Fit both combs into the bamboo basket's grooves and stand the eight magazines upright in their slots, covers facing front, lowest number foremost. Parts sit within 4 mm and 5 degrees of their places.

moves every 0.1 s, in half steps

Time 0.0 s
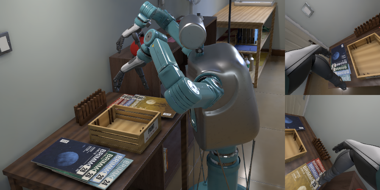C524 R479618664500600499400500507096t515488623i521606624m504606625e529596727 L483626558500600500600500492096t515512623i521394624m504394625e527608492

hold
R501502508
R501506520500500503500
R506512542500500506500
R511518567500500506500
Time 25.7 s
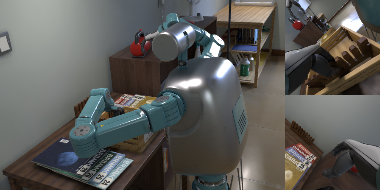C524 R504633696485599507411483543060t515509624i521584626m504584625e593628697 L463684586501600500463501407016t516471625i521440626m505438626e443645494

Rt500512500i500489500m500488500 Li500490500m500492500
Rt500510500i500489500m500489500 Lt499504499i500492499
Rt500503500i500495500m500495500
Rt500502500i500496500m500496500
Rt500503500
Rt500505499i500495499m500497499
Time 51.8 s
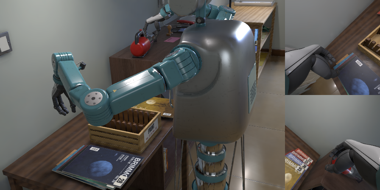C524 R507609693484598508411483543030t515524625i521569626m504569626e605588692 L419643549532594487582466455030t515476624i521430626m504431625e459610484

B496493533
B494490548
B493488558
B493488560
B494489555
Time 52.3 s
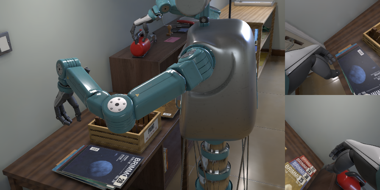C524 R489609684483599505405483526030t515524625i521569626m504569626e585588700 L428643526534594493589466470030t515476624i521430626m504431625e480610470

B495491544
B497494528
hold
L500500500
hold
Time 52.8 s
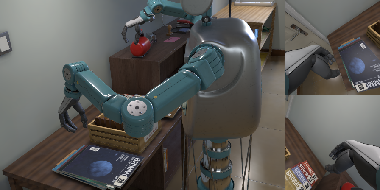C524 R480609679483598503403483518030t515524625i521569626m504569626e575588703 L434643516534594496592466479030t515476624i521430626m504431625e491610464

hold
hold
hold
L504504501500510500500t500498501i500503500m500502500
L511510502498522499500t500497500
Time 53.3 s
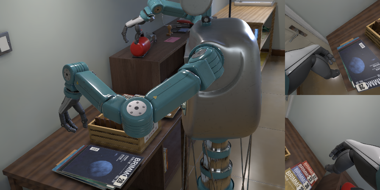C524 R480609679483598503403483518030t515524625i521569626m504569626e575588703 L435643516534594494590466474028t515475624i521431626m504432625e491610464

L520520504497542497500t500499500
L529530506495562496500t500499500
L538538509497578495500
L545542509495588493500
L547542509494592495500
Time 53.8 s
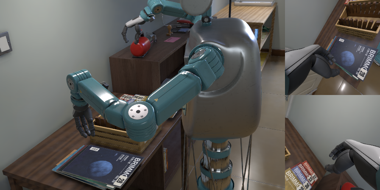C524 R480609679483598503403483518030t515524625i521569626m504569626e575588703 L444652517525592469554460426025t515473624i521433626m504433625e492613463

L549544508493594496500
L549544508493594499500
L549544508493594499500
L550542506492592501500
L550542503493592502500
